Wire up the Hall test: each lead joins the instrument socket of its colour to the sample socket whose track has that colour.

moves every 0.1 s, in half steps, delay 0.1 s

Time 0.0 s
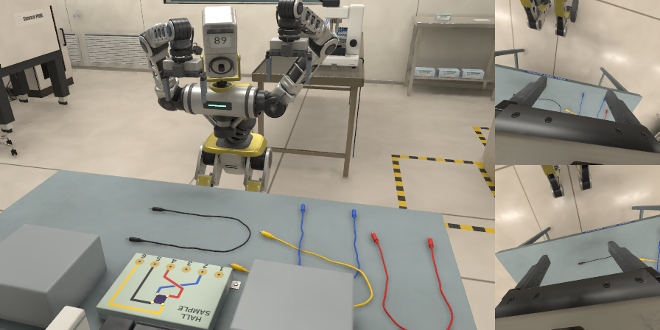C527 R448603560500600500597500476110e414567621 L529590565500600500597500476110e564570618

hold
R500496500 L500496500
R500486500e500486500 L500486500e500486500
R500474500e500470500 L500474500e500472500
R500462500e500462500 L500462500e500462500
R500452500e502462499 L500452500e496458498
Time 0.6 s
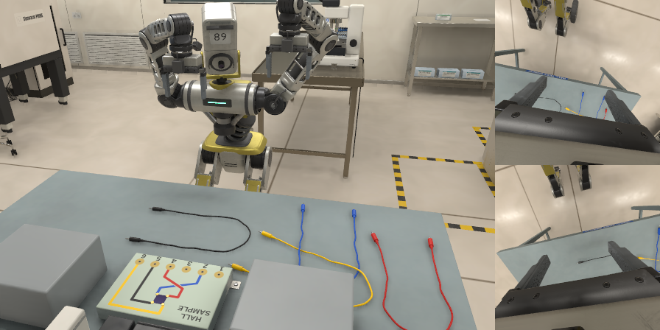C527 R448598560500600500597500476110e415564621 L529586565500600500597500476110e564566618

R500450500e503460497 L500452500e496458498
R500458500e502460499 L500458500e500460500
R500462500e500460500 L500462500e500460500
R500462500e500460500 L500462500e500460500
R500460500e500460500 L500460500e500460500
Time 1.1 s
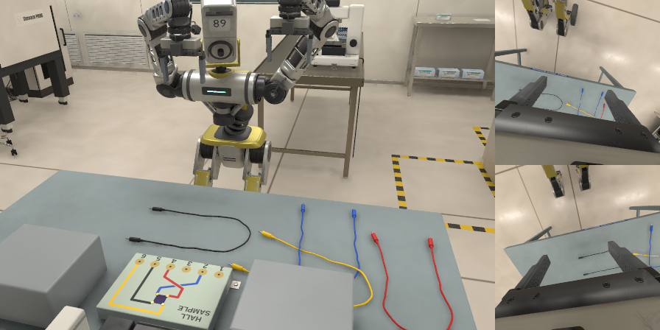C527 R448586560500600500597500476110e415553621 L529573565500600500597500476110e563555618

R500460500e500460500 L500460500e500460500
R500460500e500460500 L500458500e500460500
R500460500e500460500 L500458500e500460500
R500460500e500460500 L500462500e500460500
R500462500e500460500 L500462500e500460500
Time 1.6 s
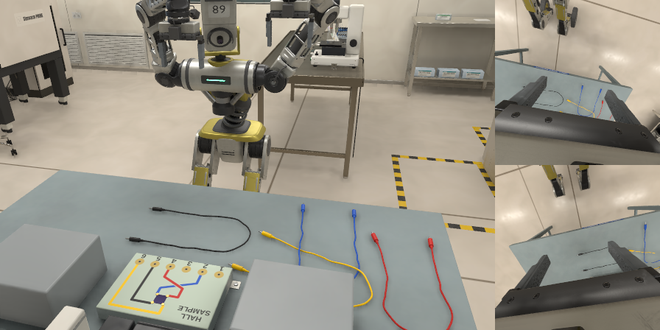C527 R448575560500600500597500476110e415542621 L529562565500600500597500476110e563544618

R500464500e498460501 L500464500e503462500
R500472500e496460501 L500472500e506464500
R500484500e496472501 L500484500e507476502
hold
hold
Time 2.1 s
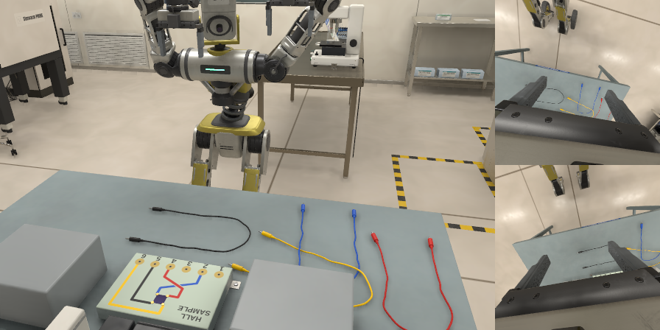C527 R448567560500600500597500476110e414532621 L529555565500600500597500476110e564534618

hold
hold
hold
B501500502
B502500509
B504500518
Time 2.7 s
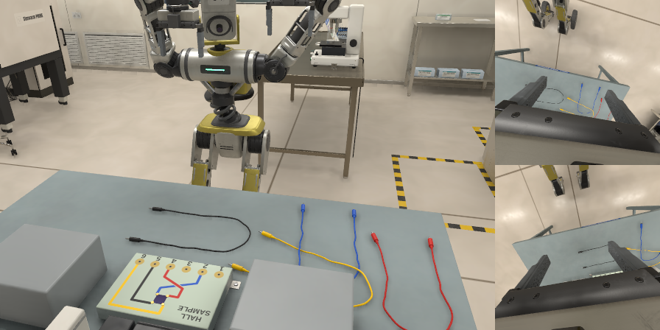C527 R449567560500600500597500476110e414532621 L530555566500600500597500476110e564534618

B507500528
R502500499 B510500537
L502500499 B512501545
B514501552
B515501559
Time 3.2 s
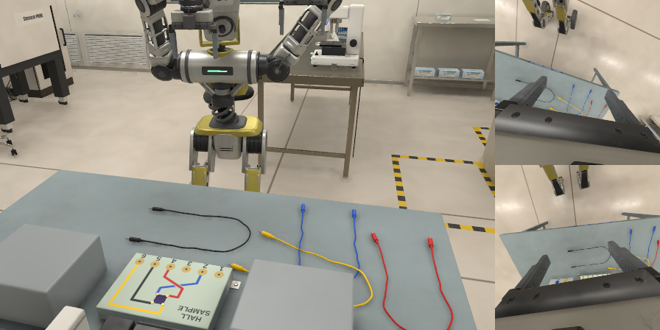C527 R461567552500600500599500490110e419532610 L541554569500600500599500490110e567534625

L501500502 B517501566
B518501571
R503500500 B519501574
B520501576
B520501578
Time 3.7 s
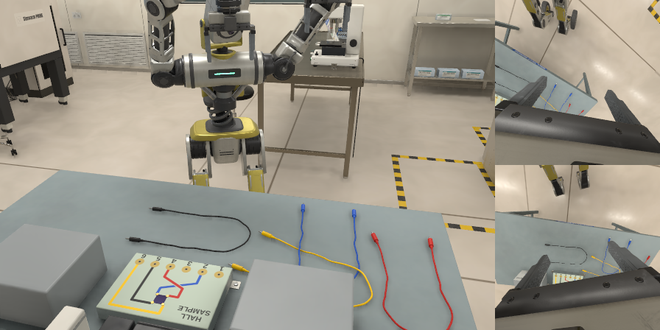C527 R489567543500600500599500516110e432532588 L561555580500600500599500516110e572534641

B520502579
B520502579
B520501577
B519501573
B518501568
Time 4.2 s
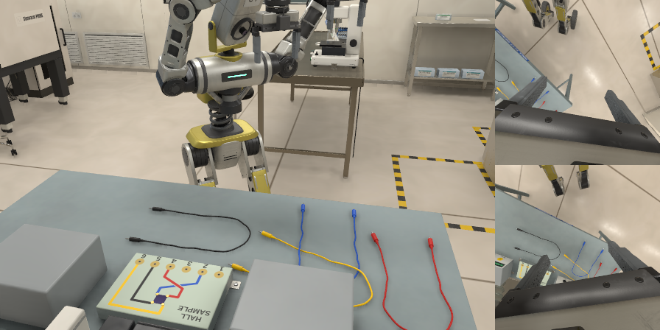C527 R521567542500600500589500545110e454532567 L579555599500600500589500545110e571534660

B517501564
B515501558
B513501551
B511501542
R499498498 B509500534
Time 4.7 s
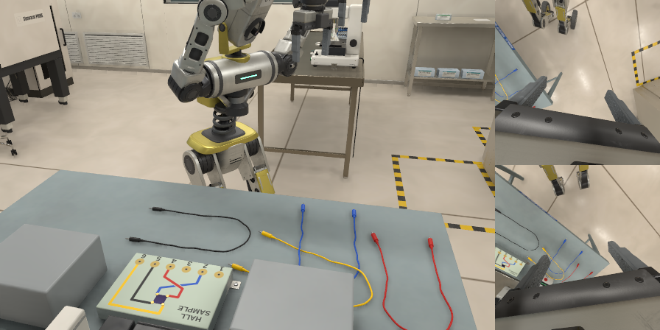C527 R545567547500600500577500564110e474532556 L588555616500600500577500564110e567534674

L500500497 B506500525
B504500516
R497500500
B501500497
R499500498 B503500488
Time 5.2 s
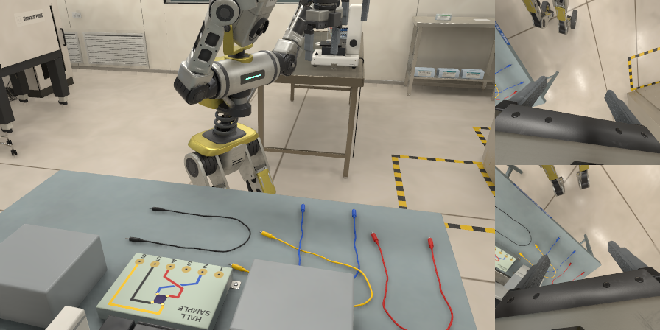C527 R552567550500600500573500569110e482532554 L591555621500600500572500569110e564534679

B506500478
L502500496 B509500468
B511499460
R499500498 B513499452
L499500498 B514499444
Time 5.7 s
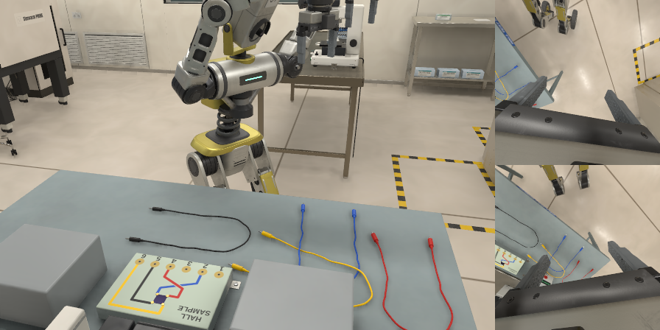C527 R545567539500600500580500560110e478532551 L592554605500600500580500560110e572534667

R499500498 B516499438
B518499433
L499500498 B519499428
B519499424
B520499422
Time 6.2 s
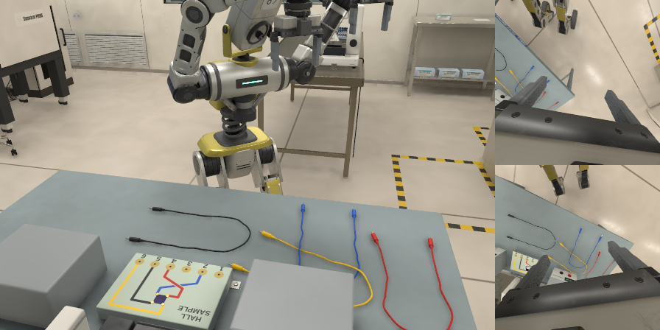C527 R527567518500600500593500538110e465532547 L590555570500600500593500538110e585534637

B521498421
B521498421
B520499423
B519499426
B518499429
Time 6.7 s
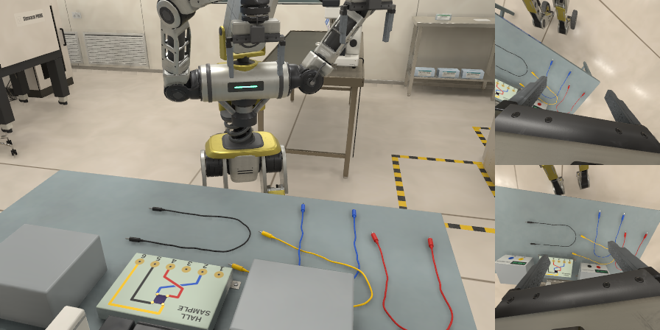C527 R500567500500600500600500508110e450532546 L575555531500600500600500508110e591534596

B517499433
B516499439
B515499446
B513499453
B510499461
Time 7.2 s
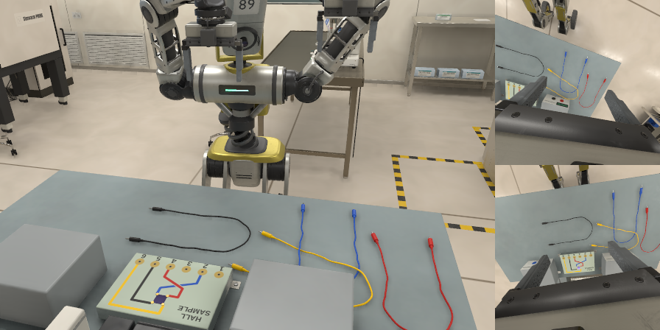C527 R476567492500600500599500485110e437532549 L556554504500600500599500485110e587534563

L501500502 B507500470
R501500502 B505500479
B503500489
R503500500 L501500502
hold
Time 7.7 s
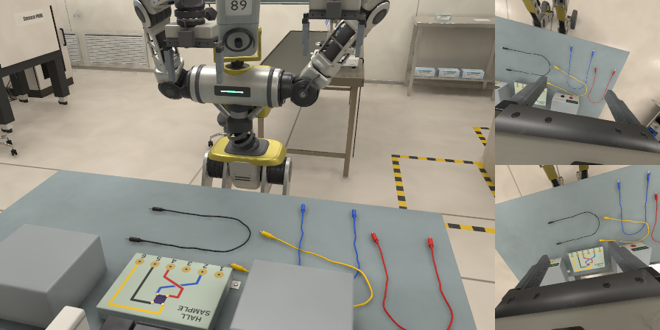C527 R467567491500600500597500476110e433532551 L548555496500600500597500476110e582534549

hold
hold
hold
hold
L504502502500496500500
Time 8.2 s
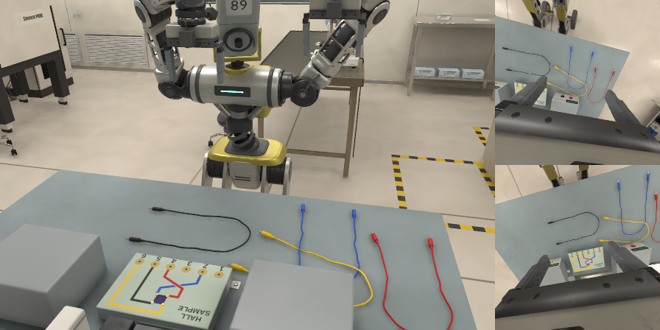C527 R467567491500600500597500476110e433532551 L548555496500600500597500476110e583534550

L510504502501492502500
L515506502501486502500
L522508504503478503500
L529512506503470503500
L536516508504466505500
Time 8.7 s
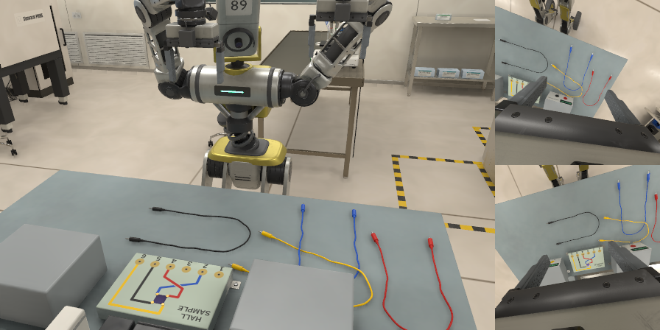C527 R467567491500600500597500476110e433532551 L552556497498600501599502490110e585535551

L540520510505460506500
L545526511508454506500
L546532513511450506500
L546536516514446507500
L546542519515444508500
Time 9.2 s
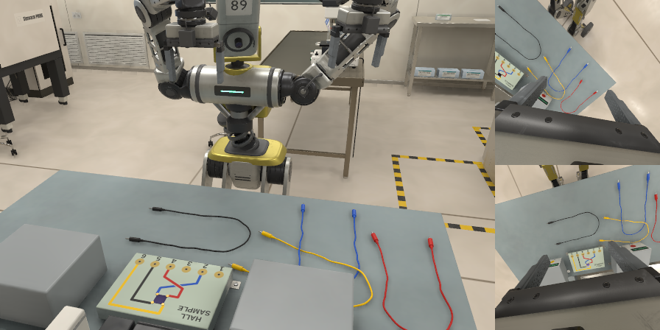C527 R467567491500600500597500476110e433532551 L564563500490599506594507533110e593541556

L544548520517442507500
L541554520522440507500e539542517
L534560521525438507500e540548513
L527566522529438506500e537552512
L520570523534440505500e535554509
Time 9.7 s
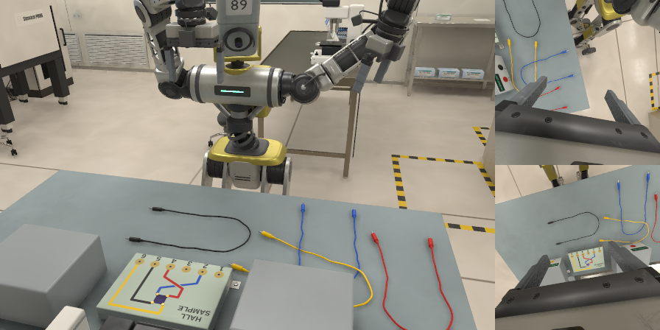C527 R467567491500600500597500476110e433531551 L575578506476596517560501580110e603551561

L511572522535442504500e534556505
L503572521538444501500e530558501
L493572522544446499500e527560495
L483572523547450496500e525560489
L474570522546456492500e521560484
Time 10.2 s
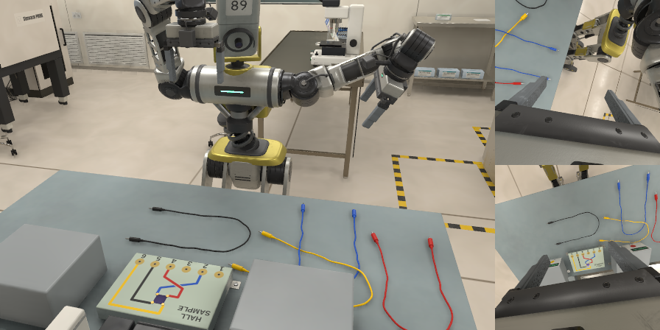C527 R467567491500600500597500476110e433532551 L576599512460585534511467594110e612567562

L467566520546460489500e517562477
L465564515545464485500e513562470
L463562503541466477500e508558461
L461562492536466471500e503558452
L456560483530468468500e498554443
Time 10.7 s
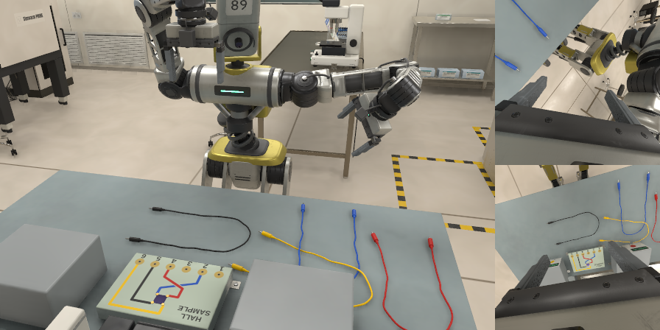C527 R467567491500600500597500476110e433531551 L566617516457574552472434570110e616584555

L453556480528472465500e491546438
L453552480522474462500
L453548480518476460500
Re500498500 L453540483514478458500e477520438
L456536486508478458500e476508442
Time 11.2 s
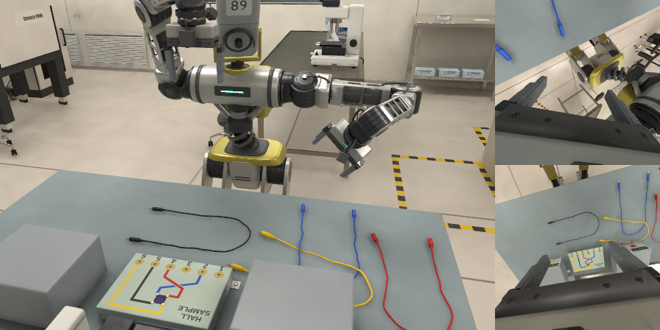C527 R467567491500600500597500476110e433532551 L553632510469574560435438543110e613597538

L456534483506478455500e474502440
L463530485503480458500e473498444
L470524487498482462500e472496453
L472520490497484466500e473494457
L476518491495484467500e476490463
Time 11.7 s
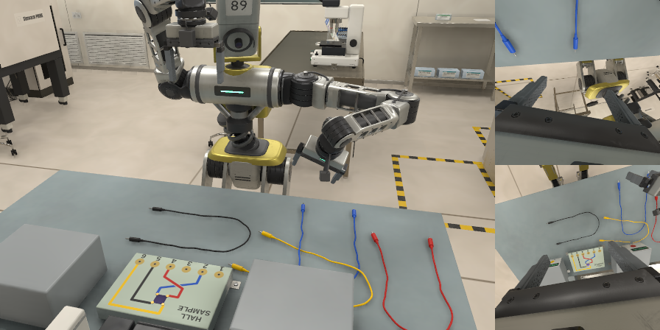C527 R467567491500600500597500476110e433532551 L543640506488581558409468527110e605598523

L482516492493486471500e477488467
L485512492492488475500e481490472
Re500502500 L488510492492490478500e480488477
L492508494494492481500e484488482
L495504494495492486500e489490488
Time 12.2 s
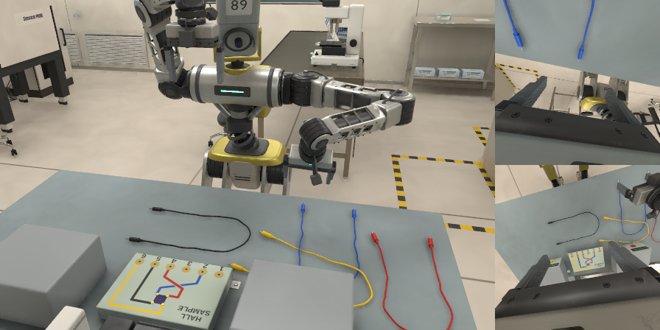C527 R467567491500600500597500476110e433531551 L538643504503586552402493517110e599595514

L496502495495494491500
L497502497498498494500
hold
hold
hold
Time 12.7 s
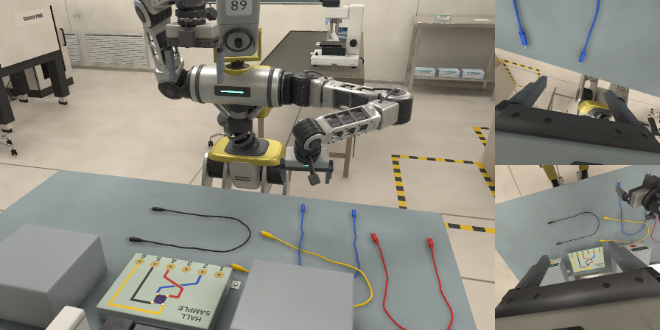C527 R467567491500600500597500476110e433532551 L538644503507587550401500514110e597593511

L500504500500500500494
L500512500500500500465
L500524500
L501538502498500501460
L501552502498500501460
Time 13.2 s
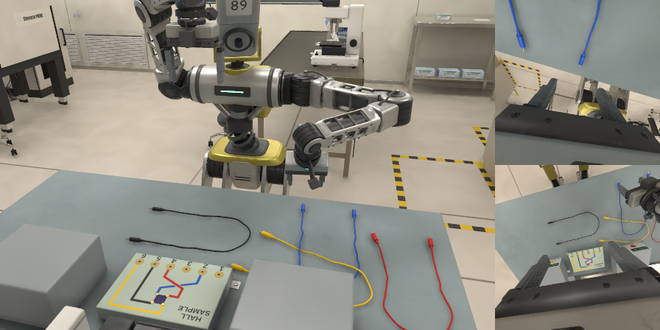C527 R467567491500600500597500476110e433532551 L538648503507587550401500513061e596594511

L500560500501500502488
L500554500
L500544500
L500528500
L500514500
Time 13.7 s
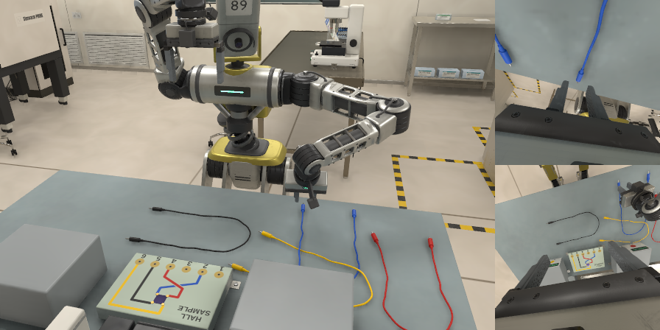C527 R467567491500600500597500476110e433532551 L538662504507586550401500514034e596599511

hold
hold
L500500500
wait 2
L500508506500500500497
L499516508500500500492
L499524511500502500500
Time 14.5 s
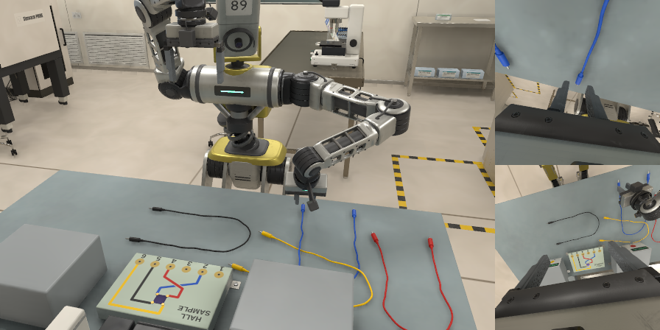C527 R467567491500600500597500476110e433532551 L538663504506586550401499514031e596600511

L499528511
L499522508500502500500
L500514503
hold
L501502502
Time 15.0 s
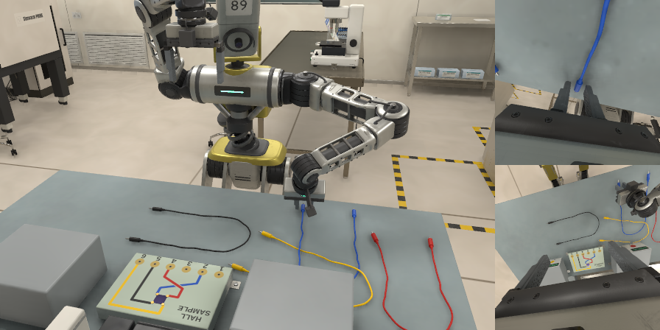C527 R467567491500600500597500476110e433532551 L538669506507586550401500515026e595602511

hold
L500500500
hold
L500502500
L500506500
L500508500e496494495
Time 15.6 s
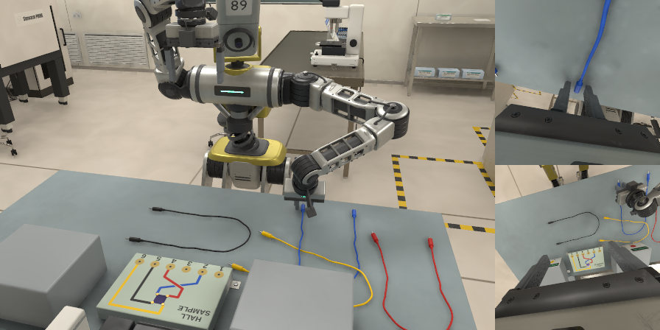C527 R467567491500600500597500476110e433532551 L538670506507586550401500515026e596602511

L500508500e497496497
hold
L500500500
hold
hold
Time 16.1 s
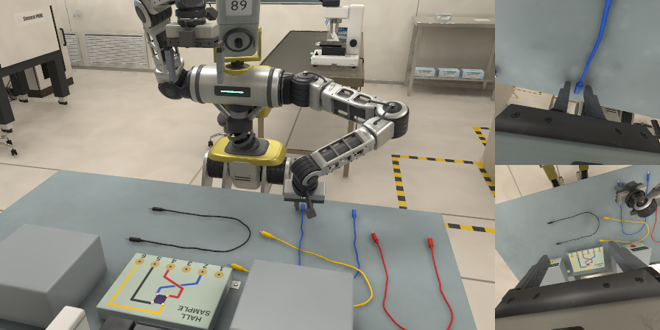C527 R467567491500600500597500476110e433532551 L538670506507586550401500515026e595602510

hold
hold
hold
hold
L500500500500500500474
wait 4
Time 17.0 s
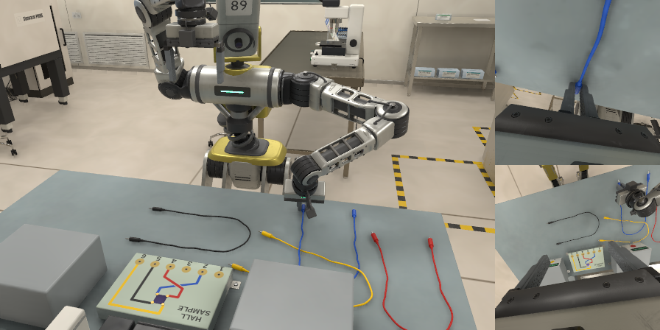C527 R467567491500600500597500476110e433532551 L538670506507586550401500515011e595602510

hold
L499494498
L499484498
L499466498496500498500
L497448497492498497500
L487436482483496493500
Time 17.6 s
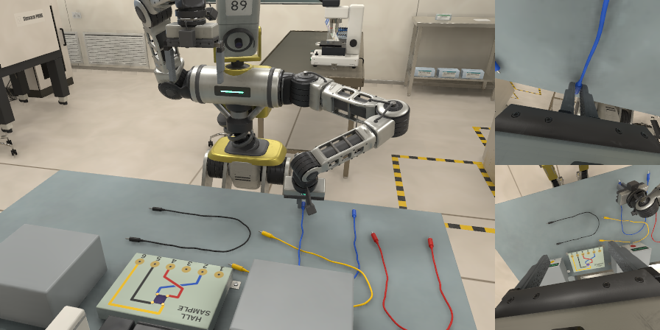C527 R467567491500600500597500476110e433532551 L538666506508587549401500515011e596600511

L473436466473494487500
L449450441461492483500
L429466422450490482500e429462443
L416474406445488482500e408464437
L406478399441488485500e399470442
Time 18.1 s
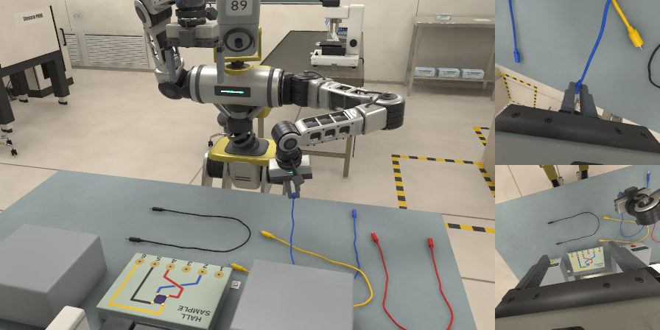C527 R467567491500600500597500476110e433532551 L527652494516596521401516506011e587592503

L404482396441488488500e387474450
L404480396441488490500
L404478396439488495500
L404478396438490496500
L404476396438490499500
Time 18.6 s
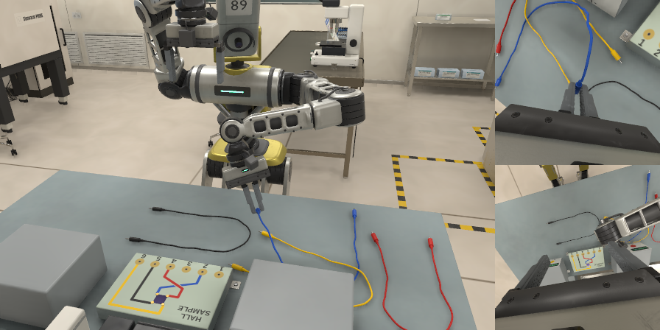C527 R467567491500600500597500476110e433532551 L500646465528591470404523482011e556585490

L403476399439492500500
L411484405440494502500
L423498415444496503500
L445522434454498503500
L466544452467500502500
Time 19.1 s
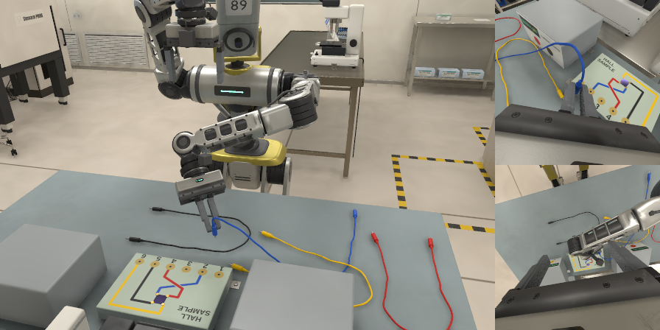C527 R467567491500600500597500476110e433532551 L475641439532562429407508465011e526587491

L485554471480502501500
L495554483
L501538492498500501500
L502520496
L502510499
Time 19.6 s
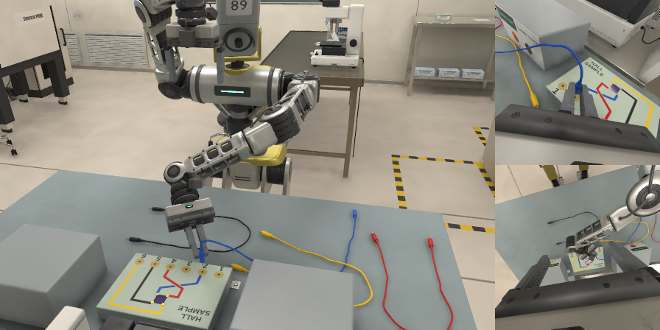C527 R467567491500600500597500476110e433532551 L470652432531550419407500464011e518597493

hold
hold
hold
hold
L500506497
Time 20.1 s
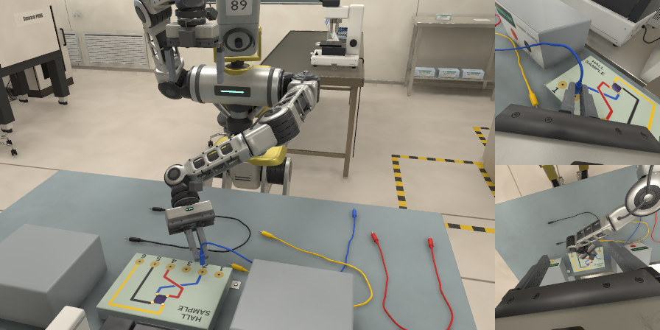C527 R467567491500600500597500476110e433532551 L470653431531550419407500464011e518598493

L499512496
L499514498
L500514500
L500514500
L500514500
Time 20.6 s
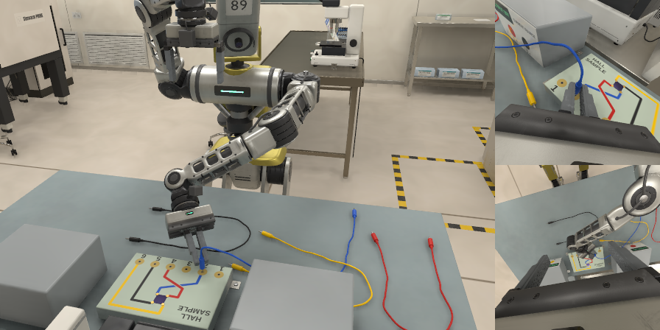C527 R467567491500600500597500476110e433532551 L470656431531550419407500464011e517600493

hold
hold
hold
L503510500502500499500
L501516502503500500500
L501520502
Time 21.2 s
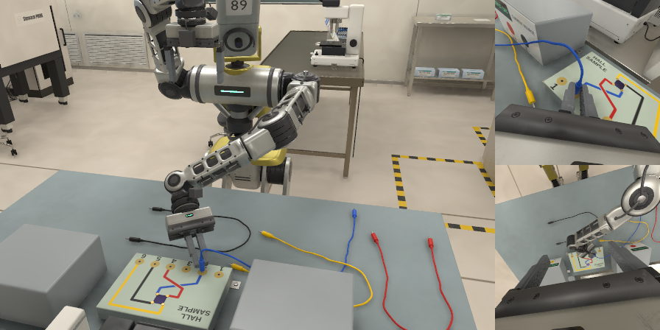C527 R467567491500600500597500476110e433532551 L470658431531550419407500464011e516601494

L501524502506500500500
L503526503
L503526503507500499500
L503528503508500501500
hold
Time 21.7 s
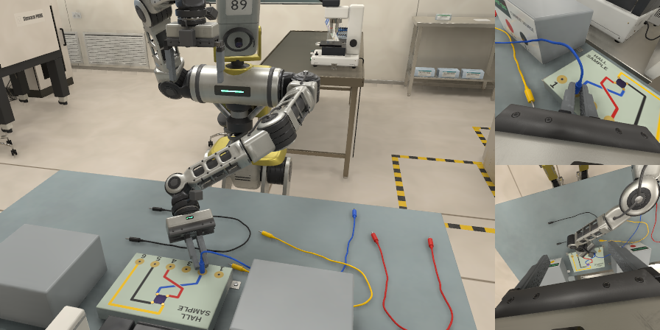C527 R467567491500600500597500476110e433531551 L470659431531549419407500464011e516603494

L501518502506500500500
L503508500503500500500
L502504499
L502500499500500500510
Le497494500
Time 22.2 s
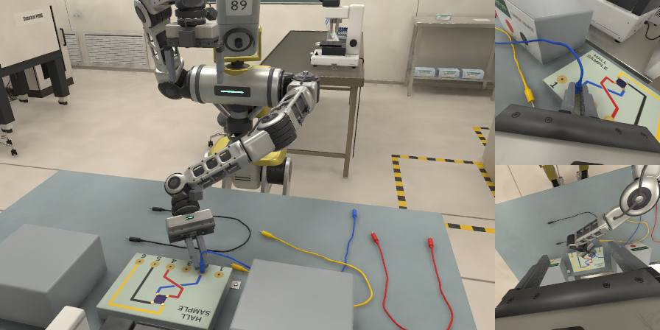C527 R467567491500600500597500476110e433532551 L470659431531550419407500464011e516602494

hold
hold
hold
L500498500
hold
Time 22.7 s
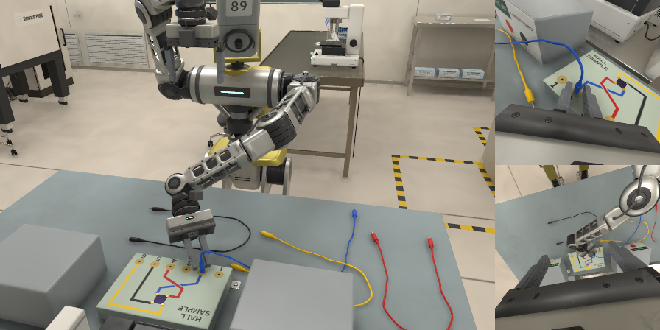C527 R467567491500600500597500476110e433532551 L470659431531549419407500464021e516602494

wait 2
L498498504
L496492511
L491480524
L485466534
L479446545502500506500
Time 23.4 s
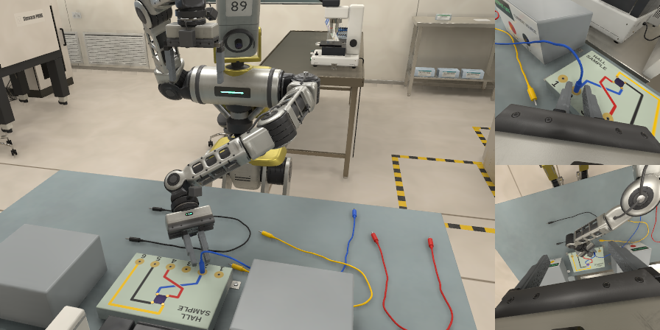C527 R467567491500600500597500476110e433532551 L469657434531549419407500464021e516600494

L474428552506500516500
L468412549513498533500
L460406546521496551500
L445412543530492567500
L430428545540488576500
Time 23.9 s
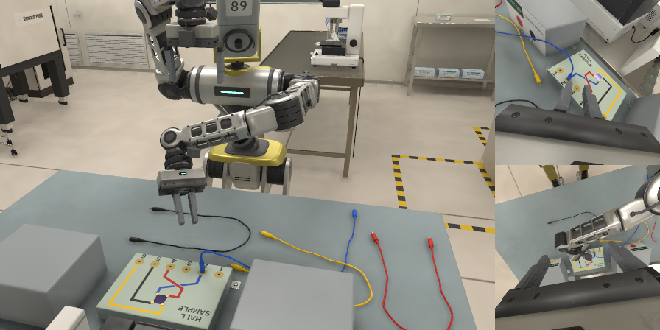C527 R467567491500600500597500476110e433532551 L461636447518563424409480462021e522588492

L417456548547484578500
L413490549553482576505e506532495
L419532550561480569500e503556495
L429564546568478563504
L439590540573478556500
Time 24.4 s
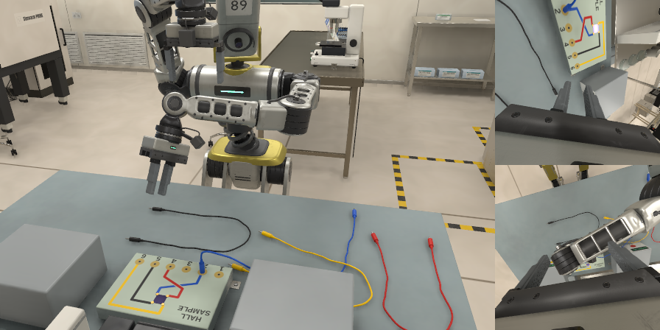C527 R467567491500600500597500476110e433532551 L439628460471587461445451432026e526593491

L450602533575478549504
L460602530568482539500
L464592526558486529500
L470574518539492517500
L479556510521496508500
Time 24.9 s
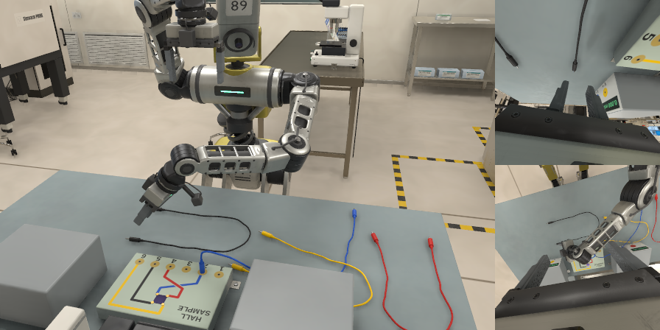C527 R467567491500600500597500476110e433532551 L426653470438578509475491404034e525619494

L488534505508498503500
L496518501503500500500
L498508501
hold
hold
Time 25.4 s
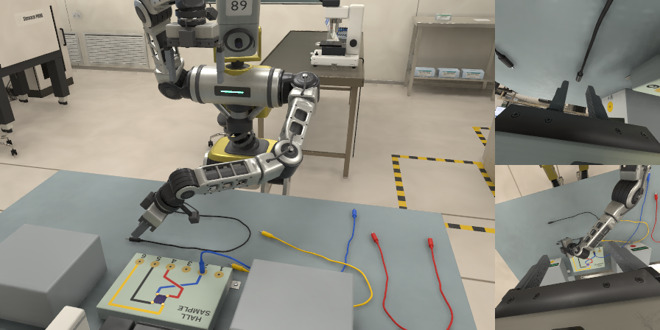C527 R467567491500600500597500476110e433532551 L423662471435574516477500403034e522624497

hold
hold
L496508501500500500497
L489518502500498500492
L484528503
L486532502500498500500
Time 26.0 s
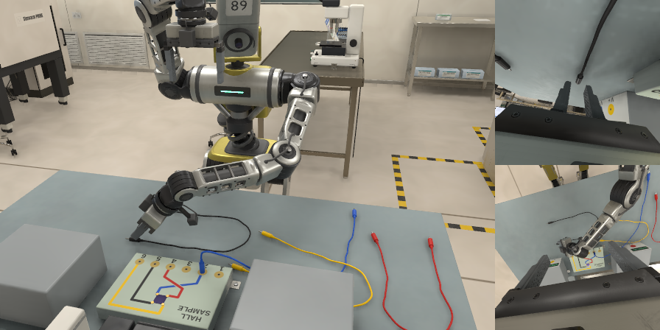C527 R467567491500600500597500476110e433532551 L421665471435574515478500403026e520625498

L490526504500498500500
L496516501
L498508501
hold
hold
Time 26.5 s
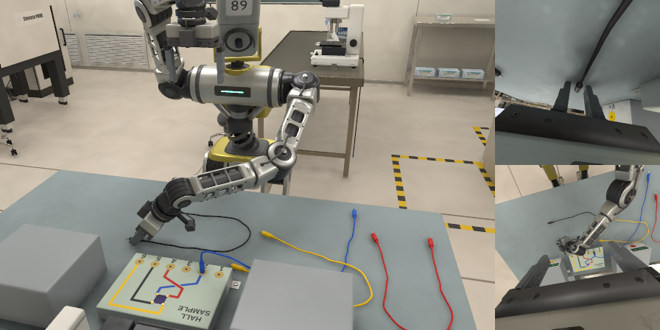C527 R467567491500600500597500476110e433532551 L419670472435574514479500402026e518626500

L500504500500500500474
hold
hold
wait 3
L500498500
L500488500
